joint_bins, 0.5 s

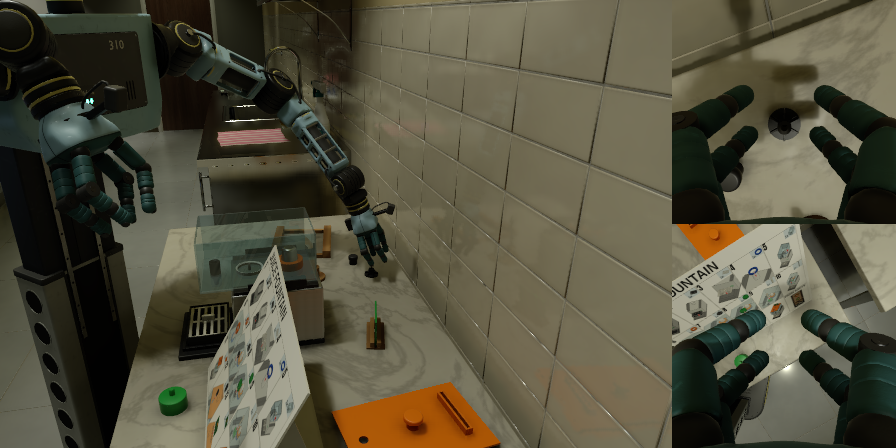R joints 91 78 -82 127 -103 75 -49, 475 -269 1209, 46 8 -89, 17 -98 0, 25, tips 19 -21 131, 19 20 131, -19 21 131, -19 -21 131. L joints 36 63 -80 67 -118 27 -48, 454 507 823, 35 13 -93, 34 -94 0, 44, tips 19 30 131, 19 -30 131, -19 -30 131, -19 30 131. Torso joints 873. Base. Camera 974 -641 1423, -46 81 -38, 87 49 -1

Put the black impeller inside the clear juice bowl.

128 128 128 128 128 128 128 58 128 128 128 128 128 128 128 128 128 128 128 128 124 112 127 104 135 117 120 28 128 117 125 128 145 123 128 144 123 128 112 123 128 128 128 128
